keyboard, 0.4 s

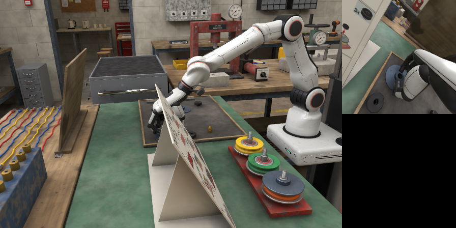R -28 488 988, 1 100 0, -99 1 -11, 15, tips 24 41 154, 25 92 155, 9 63 90, -14 59 81, -31 59 73. Base. Camera 501, -1 37 93, 100 3 0

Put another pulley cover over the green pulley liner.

> d35 r56 s10 e1 x14 ring 0 1 -1
